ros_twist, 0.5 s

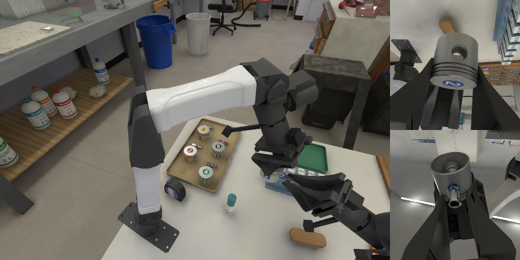R 277 -20 207, 17 96 23, -98 19 -10, 25. L 288 33 224, -4 -51 -86, 97 -21 7, 51. Camera -89 42 651, 63 37 -68, 51 -86 0

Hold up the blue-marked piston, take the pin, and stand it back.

right_twist: {linear: {x: -0.006, y: -0.046, z: 0.005}, angular: {x: 0.00, y: -0.02, z: 0.01}}
right_gripper: {position: 0.025}
left_twist: {linear: {x: 0.000, y: 0.000, z: 0.000}, angular: {x: 0.00, y: 0.00, z: 0.00}}
left_gripper: {position: 0.041}
